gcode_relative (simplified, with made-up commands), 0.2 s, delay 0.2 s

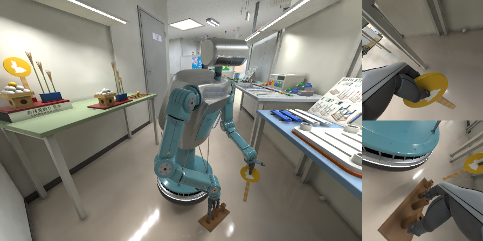R 342 -178 263, 14 -42 -90, -4 90 -43, 78, tips 15 4 125, 21 97 127, 5 96 126. L 433 232 316, 9 -11 -99, 12 -99 12, 4, tips 15 -38 124, 21 -56 125, 4 -57 125. Base. Camera 545 -674 1036, -61 71 -37, 76 65 -1

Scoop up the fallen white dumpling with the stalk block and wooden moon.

T1 G91 G1 X0.0 Y0.0 Z0.0 A0.0 B0.0 C0.0 S63.1
T2 G91 G1 X1.8 Y5.1 Z-13.9 A1.4 B0.9 C2.2 S0.0
